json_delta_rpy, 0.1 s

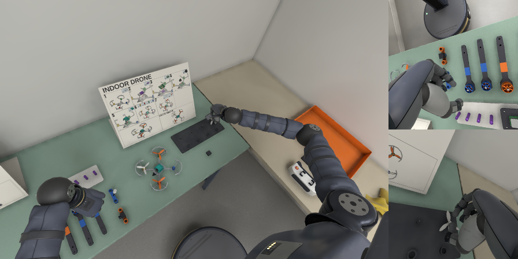R 640 -340 53, 8 -4 -100, 89 -44 9, 4, tips 17 33 107, 18 61 108, 6 43 74, -10 40 66, -22 39 59. L 578 329 122, 56 12 -82, 72 42 55, 16, tips 15 -25 124, 15 -69 126, 7 -43 74, -10 -40 66, -21 -39 59. Base. Camera 303 214 845, 35 -44 -83, -61 -78 16

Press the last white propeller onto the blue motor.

{"right": {"position": {"x": 1.2, "y": -4.1, "z": -3.0}}}
